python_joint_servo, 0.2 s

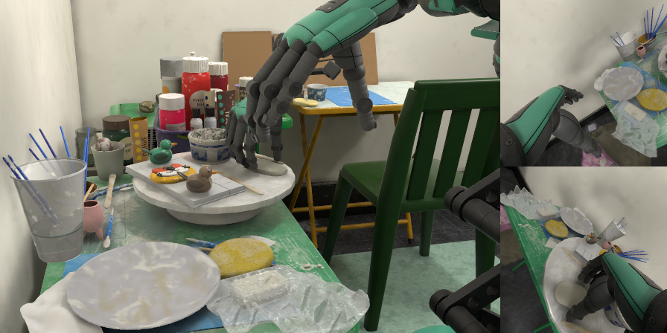R joints 46 81 -47 124 -116 39 -167, 494 -239 696, 5 3 -100, 83 55 6, 57, tips 15 -10 124, 21 62 125, 4 62 126, -13 63 121, -28 65 109. L joints 79 50 -46 125 52 -98 56, 536 159 875, 0 0 -100, -100 0 0, 96, tips 15 12 123, 21 -106 124, 4 -106 125, -12 -107 122, -28 -104 102. Torso joints 110. Camera 718 658 1017, -22 -92 -34, -97 23 1
right.servo_j([0.796, 1.415, -0.819, 2.170, -2.024, 0.681, -2.921])
right.gripper.move(0.057)
right.move_thumb(0.015, -0.010, 0.124)
right.move_index(0.021, 0.062, 0.125)
right.move_middle(0.004, 0.062, 0.126)
right.move_ring(-0.013, 0.063, 0.121)
right.move_little(-0.028, 0.065, 0.109)
left.servo_j([1.374, 0.875, -0.804, 2.179, 0.899, -1.716, 0.972])
left.gripper.move(0.096)
left.move_thumb(0.015, 0.012, 0.123)
left.move_index(0.021, -0.106, 0.124)
left.move_middle(0.004, -0.106, 0.125)
left.move_ring(-0.012, -0.107, 0.122)
left.move_little(-0.028, -0.104, 0.102)
torso.move(0.110)

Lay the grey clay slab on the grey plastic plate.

right.servo_j([0.779, 1.402, -0.831, 2.153, -2.052, 0.661, -2.920])
right.move_index(0.021, 0.063, 0.126)
right.move_middle(0.004, 0.063, 0.126)
right.move_ring(-0.013, 0.062, 0.121)
right.move_little(-0.027, 0.065, 0.110)
